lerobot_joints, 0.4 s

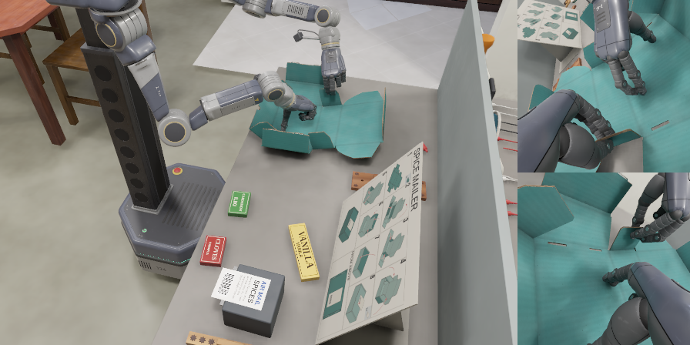R joints 17 30 -48 81 36 -64 -23, 517 -4 14, 3 2 -100, 61 79 4, 96, tips 15 -14 122, 24 104 125, 7 106 125, -10 40 66, -21 39 59. L joints 31 58 -64 62 78 -67 -66, 604 120 72, 19 3 -98, -19 98 0, 0, tips 13 -39 123, 22 -50 125, 6 -52 124, -10 -41 60, -21 -40 55. Torso joints 588. Base. Camera 699 -1131 942, -19 67 -72, 97 26 -1
{"right_j1.pos": 16.9, "right_j2.pos": 29.7, "right_j3.pos": -47.5, "right_j4.pos": 80.9, "right_j5.pos": 36.0, "right_j6.pos": -64.3, "right_j7.pos": -23.4, "right_grip.pos": 100, "right_thumb_x.pos": 15.1, "right_thumb_y.pos": -14.0, "right_thumb_z.pos": 122.4, "right_index_x.pos": 23.5, "right_index_y.pos": 104.5, "right_index_z.pos": 124.7, "right_middle_x.pos": 6.9, "right_middle_y.pos": 106.1, "right_middle_z.pos": 125.0, "right_ring_x.pos": -9.6, "right_ring_y.pos": 40.4, "right_ring_z.pos": 65.8, "right_little_x.pos": -21.3, "right_little_y.pos": 39.0, "right_little_z.pos": 59.4, "left_j1.pos": 30.7, "left_j2.pos": 58.1, "left_j3.pos": -64.1, "left_j4.pos": 61.7, "left_j5.pos": 77.5, "left_j6.pos": -66.5, "left_j7.pos": -65.8, "left_grip.pos": 0, "left_thumb_x.pos": 13.0, "left_thumb_y.pos": -38.9, "left_thumb_z.pos": 123.3, "left_index_x.pos": 22.1, "left_index_y.pos": -49.9, "left_index_z.pos": 124.9, "left_middle_x.pos": 5.8, "left_middle_y.pos": -52.3, "left_middle_z.pos": 124.2, "left_ring_x.pos": -9.8, "left_ring_y.pos": -40.5, "left_ring_z.pos": 60.5, "left_little_x.pos": -21.0, "left_little_y.pos": -39.5, "left_little_z.pos": 54.6, "t1.pos": 587.8, "forward.pos": 0.0, "left.pos": 0.0, "turn_left.pos": 0.0}

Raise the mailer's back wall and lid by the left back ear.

{"right_j1.pos": 16.4, "right_j2.pos": 29.7, "right_j3.pos": -47.9, "right_j4.pos": 78.1, "right_j5.pos": 36.1, "right_j6.pos": -64.2, "right_j7.pos": -24.2, "right_grip.pos": 93, "right_thumb_x.pos": 10.9, "right_thumb_y.pos": -2.2, "right_thumb_z.pos": 125.3, "right_index_x.pos": 23.7, "right_index_y.pos": 106.6, "right_index_z.pos": 123.8, "right_middle_x.pos": 7.1, "right_middle_y.pos": 92.6, "right_middle_z.pos": 127.9, "right_ring_x.pos": -9.6, "right_ring_y.pos": 40.4, "right_ring_z.pos": 65.8, "right_little_x.pos": -21.5, "right_little_y.pos": 39.2, "right_little_z.pos": 59.9, "left_j1.pos": 41.2, "left_j2.pos": 51.0, "left_j3.pos": -70.7, "left_j4.pos": 80.3, "left_j5.pos": 69.0, "left_j6.pos": -65.0, "left_j7.pos": -58.5, "left_grip.pos": 0, "left_thumb_x.pos": 20.4, "left_thumb_y.pos": -72.4, "left_thumb_z.pos": 105.0, "left_index_x.pos": 18.5, "left_index_y.pos": -33.3, "left_index_z.pos": 115.5, "left_middle_x.pos": 4.5, "left_middle_y.pos": -35.3, "left_middle_z.pos": 114.3, "left_ring_x.pos": -9.8, "left_ring_y.pos": -41.0, "left_ring_z.pos": 57.8, "left_little_x.pos": -21.1, "left_little_y.pos": -40.5, "left_little_z.pos": 52.3, "t1.pos": 586.5, "forward.pos": 0.0, "left.pos": 0.0, "turn_left.pos": 0.0}
